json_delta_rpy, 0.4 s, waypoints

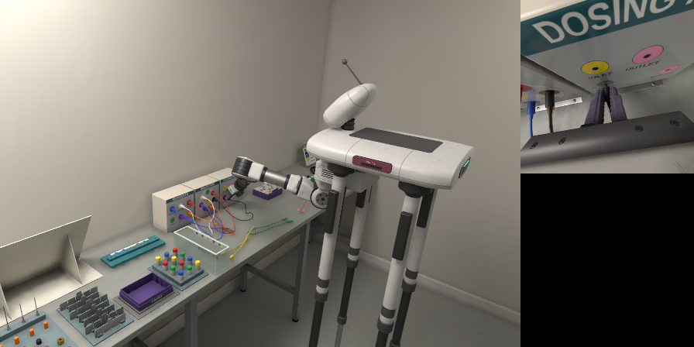R 885 -130 71, 64 -1 -77, -3 -100 -1, 12. Base. Camera -394 1360 966, 54 -76 -35, -80 -60 6

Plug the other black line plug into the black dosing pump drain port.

{"arm": {"position": {"x": 10.7, "y": 0.3, "z": 0.1}, "rotation": {"roll": 0.0, "pitch": -0.1, "yaw": 0.0}, "grip": 0.00}, "base": {"forward": 0.1, "left": 0.0, "turn_left": 0.0}}
